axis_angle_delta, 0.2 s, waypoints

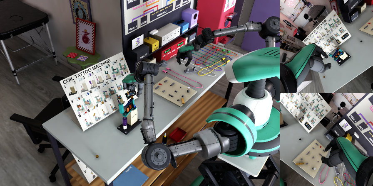R 476 -152 1150, 1 1 -100, 98 19 1, 12, tips 15 27 124, 16 65 125, 6 44 72, -10 40 65, -21 39 58. L 473 261 1198, 0 1 -100, -98 17 0, 10, tips 15 -30 124, 15 -66 126, 7 -44 74, -10 -40 66, -21 -39 60. Base. Camera -125 922 1950, 50 -58 -65, -76 -65 0

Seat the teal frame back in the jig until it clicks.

right position: 0.0 0.0 0.0; gripper: 1.6; thumb: 0.0 -0.2 0.1; index: 0.0 0.4 0.1; middle: 0.0 0.0 0.2; ring: 0.0 0.0 0.2; little: 0.1 0.0 0.1
left position: 0.0 0.0 0.0; rotation: 0.24 -0.03 -0.97 0.1; gripper: 1.1; thumb: 0.0 0.0 0.0; index: 0.1 0.0 0.0; middle: 0.0 0.0 0.0; ring: 0.0 0.0 0.0; little: 0.0 0.0 0.0
base: 0.0 0.0 0.0
